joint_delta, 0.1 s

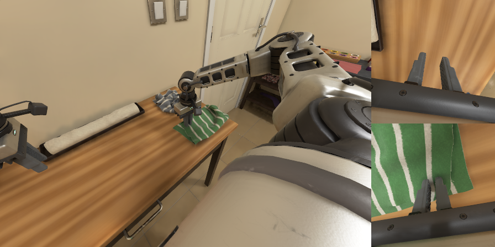R joints 96 67 -119 102 -92 67 -139, 407 -357 818, -1 -1 -100, 10 99 -1, 10. L joints 104 27 -109 86 -77 79 -38, 491 116 932, -1 0 -100, -100 7 1, 26. Torso joints 383. Base. Head -43 46. Camera 99 -55 1257, 51 -48 -72, -68 -73 0

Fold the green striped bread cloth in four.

R495497499498497494504500 E501500
